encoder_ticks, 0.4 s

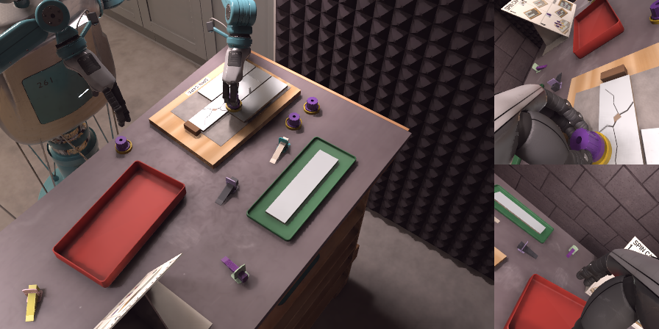R joints 128 18 -80 96 -99 98 -103, 508 -27 250, 0 0 -100, 100 0 0, 96, tips 15 -12 123, 21 106 124, 4 106 125. L joints 118 66 -104 96 112 -57 -26, 543 305 71, 0 1 -100, -63 78 1, 20, tips 12 -32 123, 25 -66 125, 6 -67 125. Torso joints 227. Base. Camera 1371 -375 1130, -47 40 -79, 69 73 -3
3505,2249,1143,3141,921,3164,875,96,15,-12,123,21,106,124,4,106,125,3389,2802,867,3144,3320,1400,1751,20,12,-32,123,25,-66,125,6,-67,125,227,0,0,2048

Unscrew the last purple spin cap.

3506,2249,1143,3142,921,3165,876,96,15,-12,123,21,106,124,4,106,125,3454,2818,814,3333,2903,1371,2512,2,20,-46,119,23,-58,123,6,-57,121,227,0,0,2048
